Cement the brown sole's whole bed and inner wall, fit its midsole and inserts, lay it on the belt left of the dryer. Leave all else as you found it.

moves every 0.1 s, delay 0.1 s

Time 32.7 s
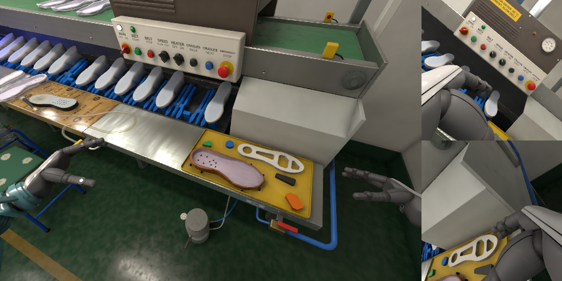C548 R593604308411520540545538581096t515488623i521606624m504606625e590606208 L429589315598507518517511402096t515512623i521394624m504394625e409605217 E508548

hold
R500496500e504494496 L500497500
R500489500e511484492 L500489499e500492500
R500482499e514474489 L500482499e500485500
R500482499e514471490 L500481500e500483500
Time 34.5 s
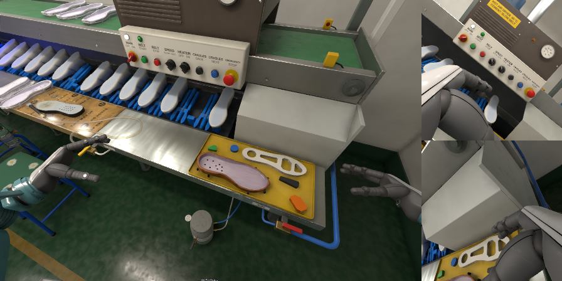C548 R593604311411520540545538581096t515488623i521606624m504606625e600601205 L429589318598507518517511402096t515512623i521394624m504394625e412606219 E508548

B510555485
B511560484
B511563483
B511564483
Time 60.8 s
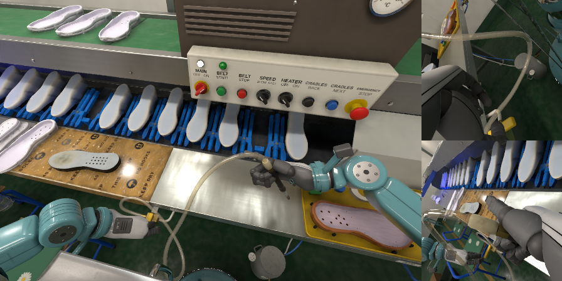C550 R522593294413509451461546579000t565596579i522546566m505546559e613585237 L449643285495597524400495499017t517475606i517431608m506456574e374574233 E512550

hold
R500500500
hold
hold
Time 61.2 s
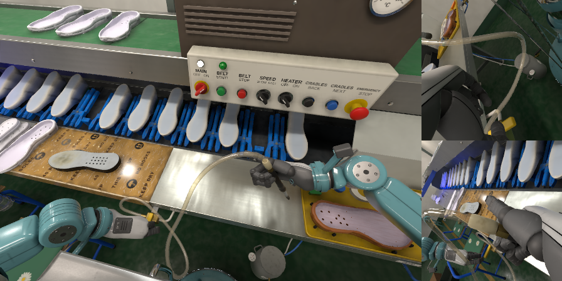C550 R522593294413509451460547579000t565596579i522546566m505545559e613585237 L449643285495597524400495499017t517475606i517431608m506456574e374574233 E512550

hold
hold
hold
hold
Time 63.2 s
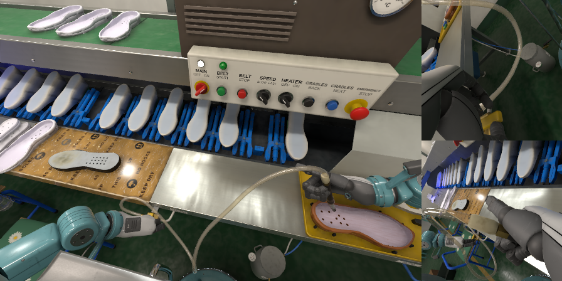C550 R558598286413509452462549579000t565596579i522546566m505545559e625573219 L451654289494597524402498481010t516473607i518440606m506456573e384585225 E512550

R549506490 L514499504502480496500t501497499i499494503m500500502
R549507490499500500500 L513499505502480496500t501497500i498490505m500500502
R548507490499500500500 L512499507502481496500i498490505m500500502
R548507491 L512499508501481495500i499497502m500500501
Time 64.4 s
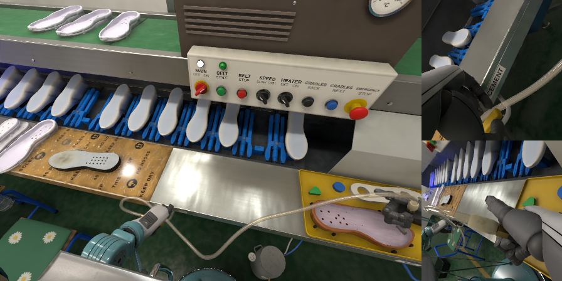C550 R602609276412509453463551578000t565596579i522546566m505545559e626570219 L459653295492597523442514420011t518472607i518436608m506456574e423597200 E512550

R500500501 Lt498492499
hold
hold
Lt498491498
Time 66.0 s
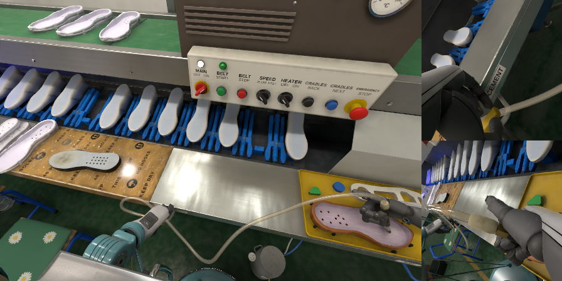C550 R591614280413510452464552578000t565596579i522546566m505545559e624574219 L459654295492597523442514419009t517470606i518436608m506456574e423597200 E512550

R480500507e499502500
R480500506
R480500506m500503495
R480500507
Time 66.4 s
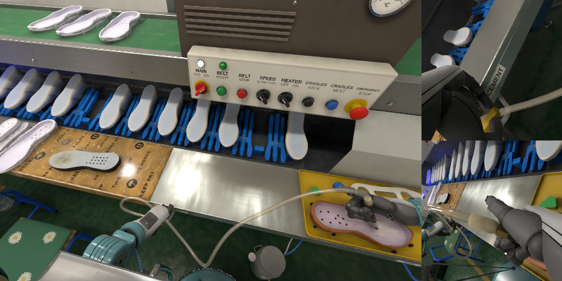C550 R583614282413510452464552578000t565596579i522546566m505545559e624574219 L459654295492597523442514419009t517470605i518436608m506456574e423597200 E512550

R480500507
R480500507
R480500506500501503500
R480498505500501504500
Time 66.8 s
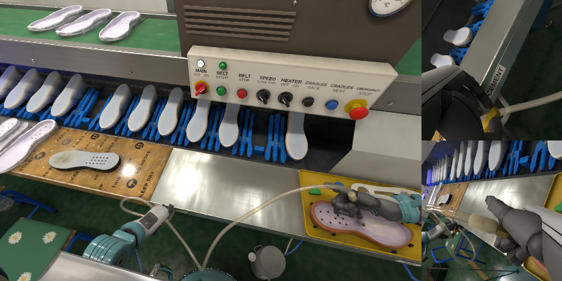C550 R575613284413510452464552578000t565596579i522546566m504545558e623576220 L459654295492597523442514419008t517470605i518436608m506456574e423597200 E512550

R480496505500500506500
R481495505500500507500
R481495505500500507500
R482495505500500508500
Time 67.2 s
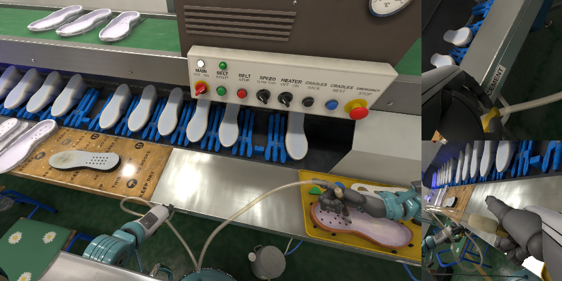C550 R566611286412506453462549578000t565596579i522546566m504545558e621579221 L459654295492597523442514419008t517470605i518436608m506456574e423597200 E512550

R482494507500500509500
R483494508500500508500m501503495
R484495509501500508500
R487497508
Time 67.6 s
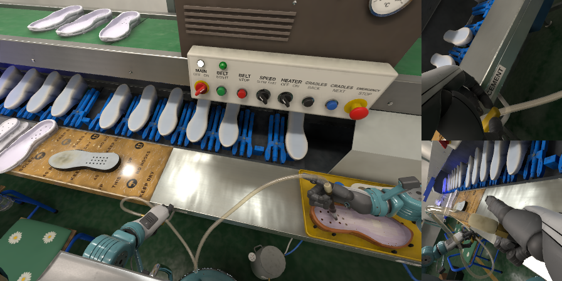C550 R559608289412499453458545579000t565596579i522546566m505544558e618583223 L459654295492597523442514419008t517470605i518436608m506456574e423597200 E512550

R490499507500500505500
R493499504
R494500500
R495501496
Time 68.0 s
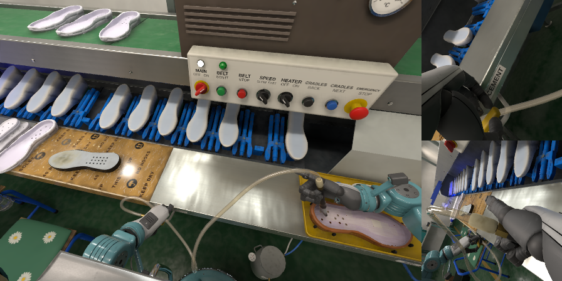C550 R555607291412496453456543579000t565596579i522546566m505544558e617585224 L459654295492597523442514419008t517470605i518436608m506456574e423597200 E512550

R496501493
R498500492
R501498494e503496495
R505493499e504494499
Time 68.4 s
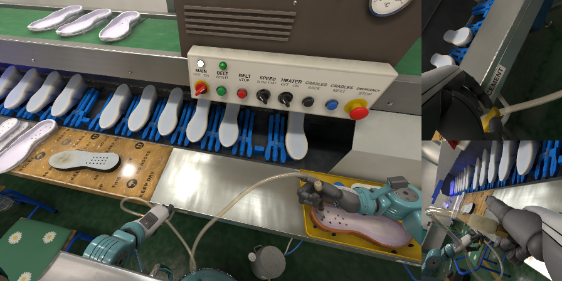C550 R553607288412496453456543579000t565596579i522545566m505544558e618584222 L459654295492597523442514419008t517470605i518436608m506456574e423597200 E512550

R508489504
R506491505499500502500
Lt499491498
hold
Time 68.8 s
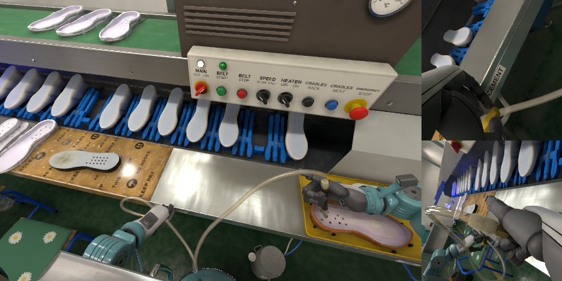C550 R555604288412494453455543579000t565596579i522545566m505544558e619582222 L459654295492597523442514419008t517470605i518436608m506456574e423597200 E512550

hold
hold
hold
R500501502
hold
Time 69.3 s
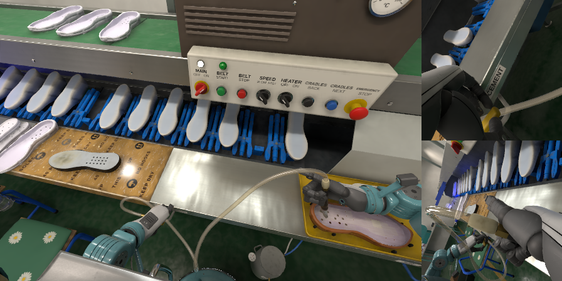C550 R555603289412494453455543578000t565596579i522545566m505544558e619582222 L459654295492597523442514419008t518470606i518436608m506456574e423597200 E512550

hold
hold
R496506500501499501500
R492510499502498503500
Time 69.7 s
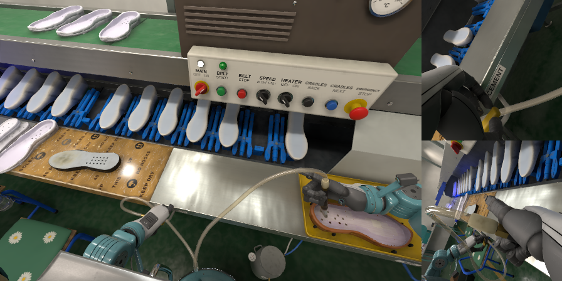C550 R555604289412494453455542579000t565596579i522545566m505544558e618583223 L459654295492597523442514419008t518470606i518436608m506456574e423597200 E512550

R490510499
R490506500501500501500
R490504501500500501500
R490502502m500504495
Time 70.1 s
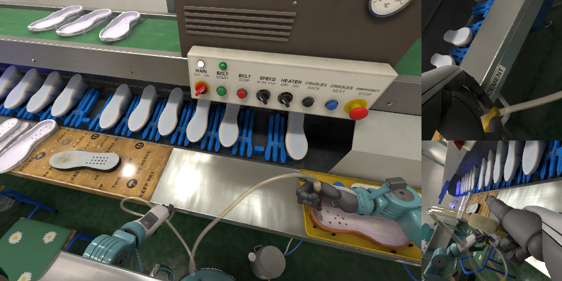C550 R551607288413494451453539579000t565596579i522545566m505544558e616586223 L459654295492597523442514419008t518470606i518436608m506456574e423597200 E512550

R491501501
R493501498
R496501494
R500501492
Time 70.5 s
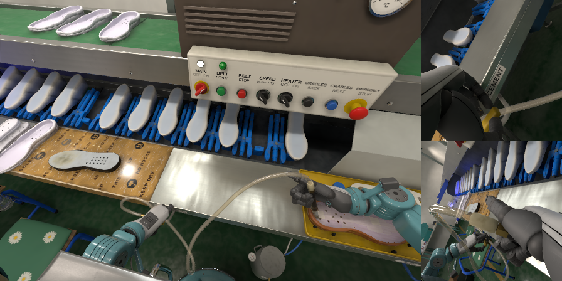C550 R549607288413495451453540579000t565596579i522546566m505544558e616586223 L459654295492597523442514419008t518470606i518436608m506456574e423597200 E512550

R502501490
R503501490
R504501491
R505501491
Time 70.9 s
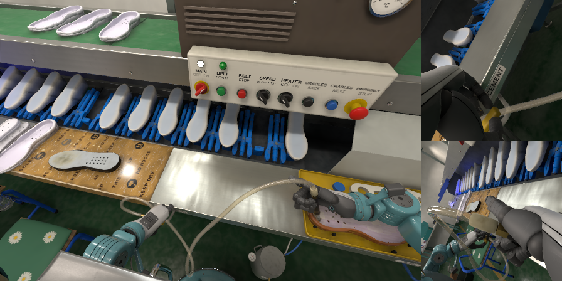C550 R550607284413495451453539579000t565596579i522546566m505544558e617584220 L459654295492597523442514419008t518469606i518436608m506456574e423597200 E512550

R507502492
R510503492 Lt498492498
R514505492497501500500
R517508492496501498500
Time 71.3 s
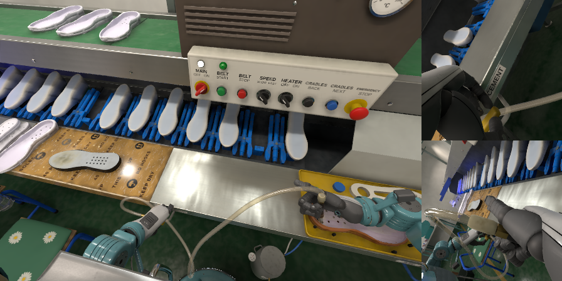C550 R553607281414496450452538579000t566595579i522545566m504544558e619582217 L459654295492597523442514419008t518469605i518436608m506456574e423597200 E512550

R519509494496502496500
R521510496496502495500
R521511498496502495500
R521510498497501495500
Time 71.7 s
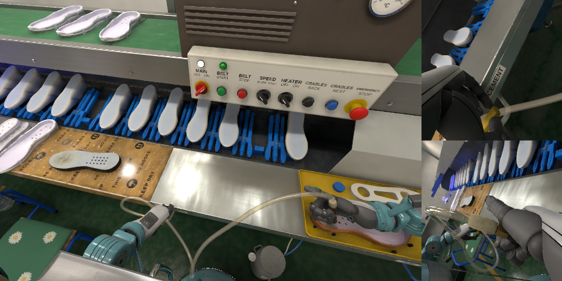C550 R561610279413503450456543579000t566595579i522545566m505544558e622578215 L459654295492597523442514419008t518469605i518436608m506456574e423597200 E512550

R521509498497501496500
R522508497497501498500 Lt498492499
R522506496
R522504494 Lt498493499
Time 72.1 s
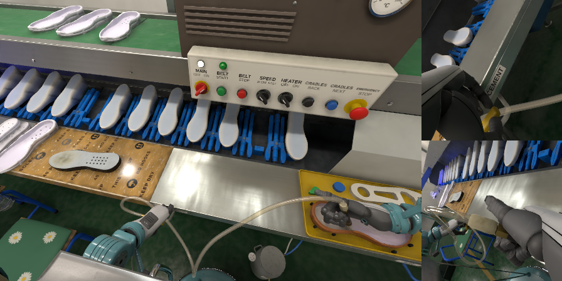C550 R568612278414508450459547578000t566595579i522545566m505544558e623576215 L459654295492597523442514419008t518469606i518436608m506456574e423597200 E512550

R522503492497502501500e505491496
R521503491e505491495
R520503490e503493495
R519502490498501502500e502494495
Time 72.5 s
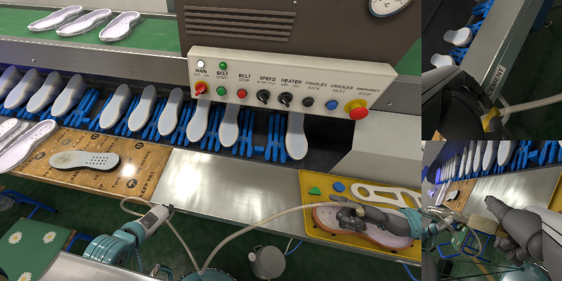C550 R577613274414509450460547578000t566595579i522545566m504544558e625571213 L459654295492597523442514419008t518469606i518436608m506456574e423597200 E512550

R519502489
R519502490
R520502492
R521502494
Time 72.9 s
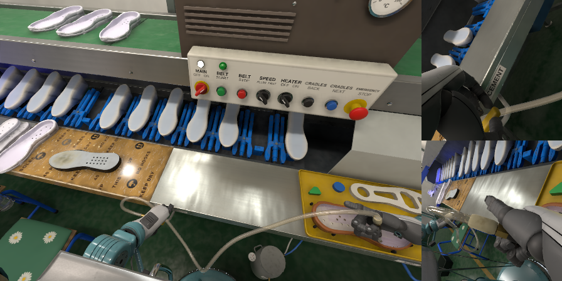C550 R585614270414509450460547578000t566595579i522545566m504544558e626569211 L459654295492597523442514419008t518469606i518436608m506456574e423597200 E512550

R522502497
R521502499
R518502500
R515502501
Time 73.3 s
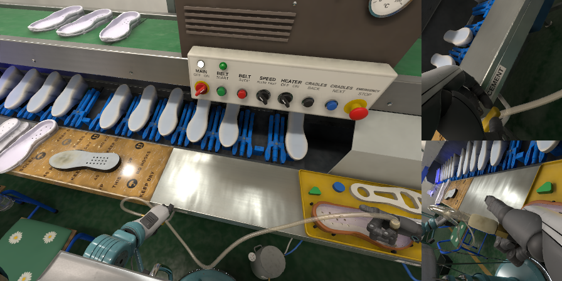C550 R593614269414508451460548578000t566596579i522545566m504544558e626569212 L460654295492597523442514419008t518470606i518436608m506456574e423597200 E512550

R512502502
R511502503
R511502504
R512502504
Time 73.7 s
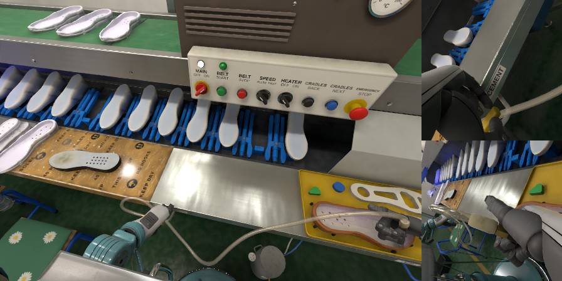C550 R598614269413508451460548578000t566596579i522545566m504544558e626571215 L460654295492597523442514419008t518469606i518436608m506456574e424598200 E512550

R511502505
R511502505
R510502506
R510502507
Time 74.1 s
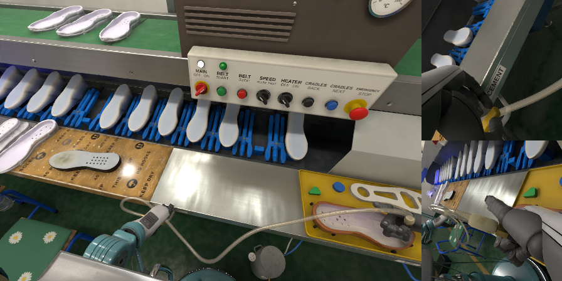C550 R602614271413508451460548578000t566596579i522545566m504544558e625573218 L460654295492597523442514419008t518470606i518436608m506456574e424597200 E512550

R509502507
R508501508
R508501509
R507502510 Lt498493498
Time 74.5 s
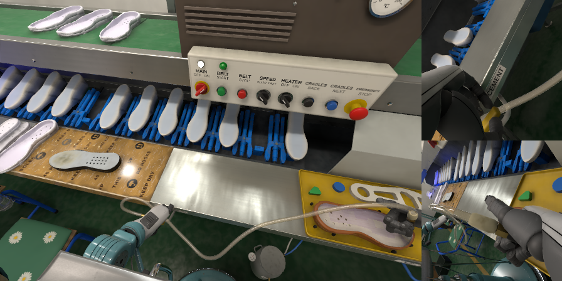C550 R606614274413508451460548578000t566596579i522545566m505544558e624574223 L460654295492597523442514419008t518469606i518436608m506456574e424598200 E512550

R504502511
R501501511
R498500511
R496500511
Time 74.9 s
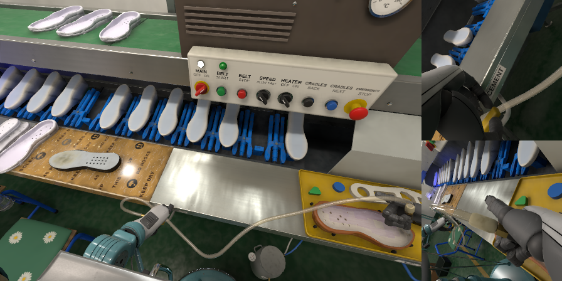C550 R607614277413507451460548578000t566596579i522545566m505544558e623575227 L459654295492597523442514419008t518470606i518436608m506456574e423597200 E512550

R494501510
R494501510
R493500509
R493500509
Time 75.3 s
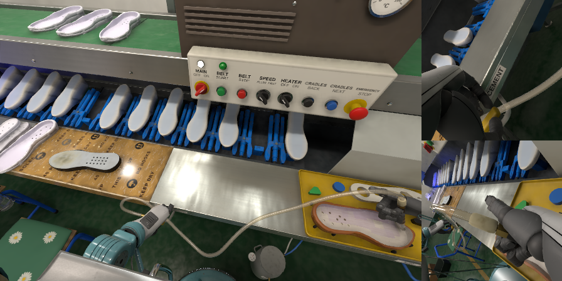C550 R605614281413508451460549578000t565596579i522545566m505544558e622576229 L459654295492597523442514419008t518470606i518436608m506456574e423597200 E512550

R492500508 Lt498493499
R491500509
R488500510
R486500510
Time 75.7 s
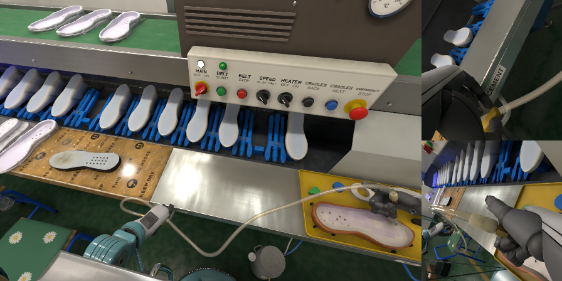C550 R601614285413508451460549578000t565596579i522545566m504544558e621577231 L459654295492597523442514419008t518470606i518436608m506456574e423597200 E512550

R490500507
hold
hold
hold
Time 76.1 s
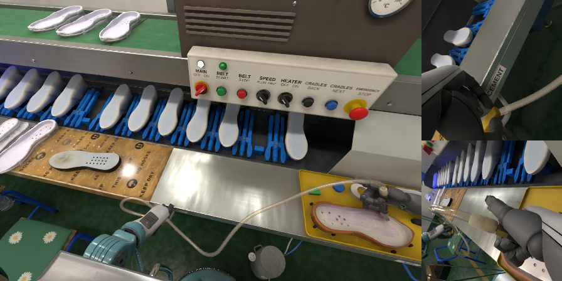C550 R598614287413507451460549578000t565596579i522545566m504544558e621578231 L459654295492597523442514419008t518470606i518436608m506456574e423598200 E512550

Lt498493498
hold
R496501503
R488501506
R482500508
R480500508
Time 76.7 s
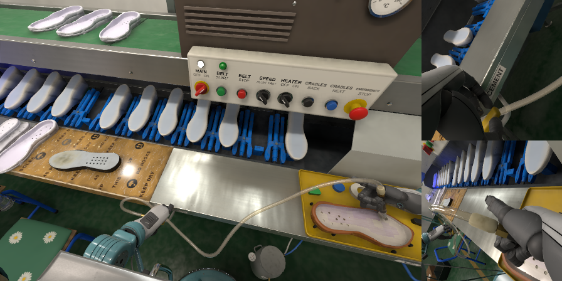C550 R595614289413508451460549578000t565596579i522545566m504544558e620579231 L459654295492597523442514419008t518470606i518436608m506456574e423598200 E512550

R480500507e500502498
R479500505
R479500503
R479500502
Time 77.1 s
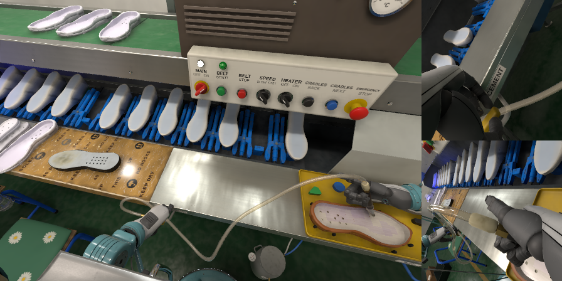C550 R587613291413508451460549578000t565596579i522545566m504544558e620579230 L459654295492597523442514419008t518470606i518436608m506456574e423597200 E512550

R479500502
R479500502 Lt499493498
R479500502
R479500502
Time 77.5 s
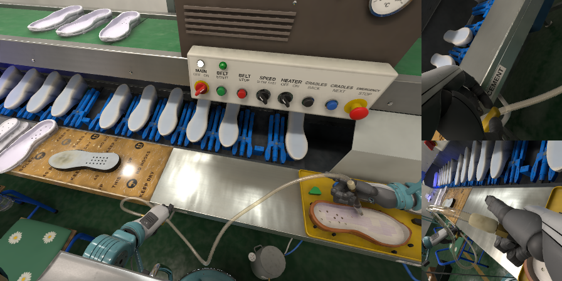C550 R578613291413508451460549578000t565596579i522545566m504544558e620580228 L459654295492597523442514419008t518470606i518436608m506456574e423597200 E512550

R479499503500500503500
R479497504500500505500
R480495504500500506500
R481494505500500507500 Lt498493499
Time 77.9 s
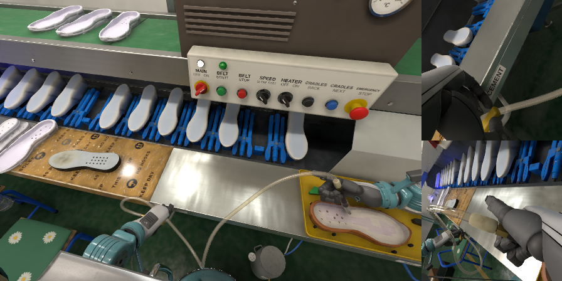C550 R569612292413506451459548578000t565596579i522545566m504544558e618582227 L459654295492597523442514419008t518469605i518436608m506456574e423597200 E512550

R481493505501500509500m501504495
R481493505501500509500
R482494504500500508500
R484495503500500507500
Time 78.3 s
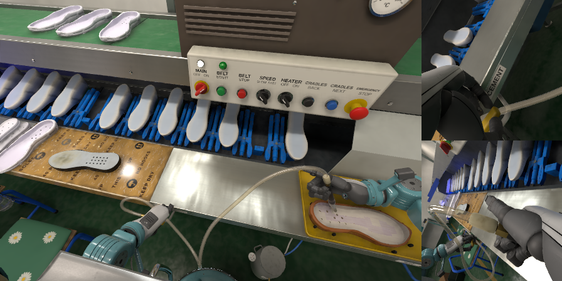C550 R561609294413499451456543579000t565596579i522545566m505544558e616585228 L459654295492597523442514420008t518470606i518436608m506456574e423597200 E512550

R486497501500500506500
R488499499
R489500498
R490501498
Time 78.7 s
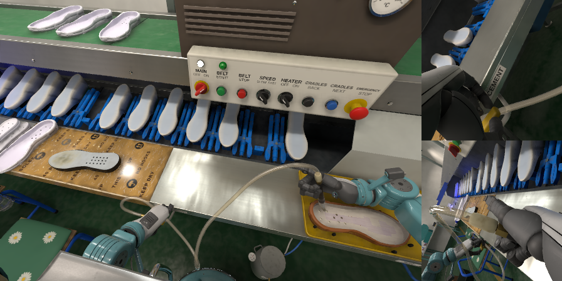C550 R555607294413494451453540579000t565596579i522545566m505544558e614588228 L459654295492597523442514419008t518470606i518436608m506456574e423597200 E512550

R490501497m500504495e499501498
R491501495e500500497
R491500494
R492500494
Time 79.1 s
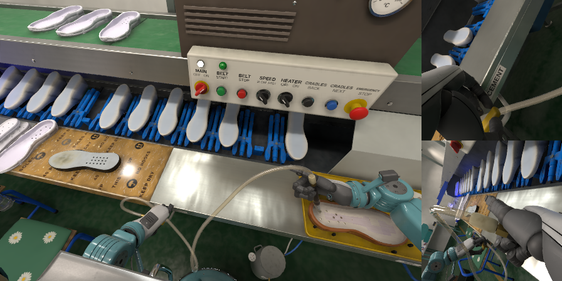C550 R551607293413494451453540579000t565596579i522546566m505544558e614588226 L459654295492597523442514419008t518470606i518436608m506456574e423597200 E512550

R493500493
R494500492
R496501492
R499501492
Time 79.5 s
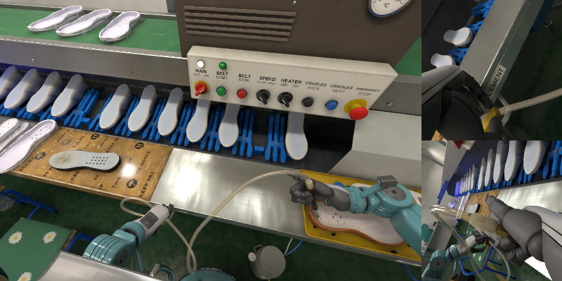C550 R548607289413494452453540579000t565596579i522546566m505544558e615587223 L459654295492597523442514419008t518470606i518436608m506456574e423597200 E512550

R502501491
R503501490
R504501492
R506501497
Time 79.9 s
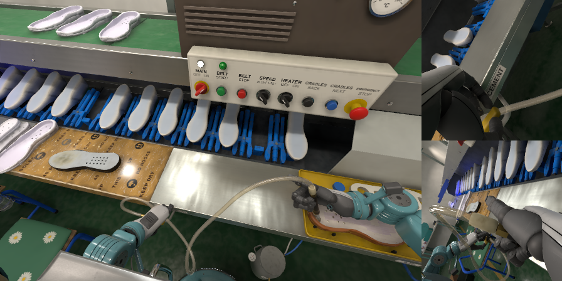C550 R549607285413495451453539579000t565596579i522545566m504544558e616586220 L459654295492597523442514419008t518470606i518436608m506456574e423597200 E512550

R507501502
R508502506
R507502509
R505502510499500502500
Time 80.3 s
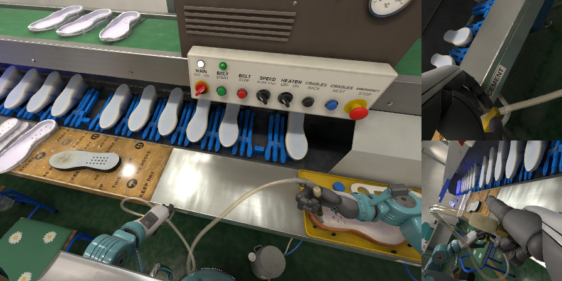C550 R552607286413494451453539579000t566596579i522545566m505544558e616586221 L459654295492597523442514419008t518470606i518436608m506456574e423597200 E512550

R508503508499500501500
R516504504499500499500
R522507499499500497500
R525509496499500494500
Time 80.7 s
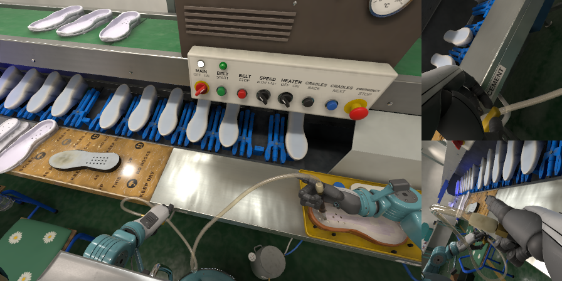C550 R555607287413495451453540579000t566596579i522545566m505544558e616586222 L460654295492597523442514419008t518470606i518436608m506456574e424598200 E512550

R526510495499500493500
R526510496499500494500
R526509497499500495500
R526507497499500496500
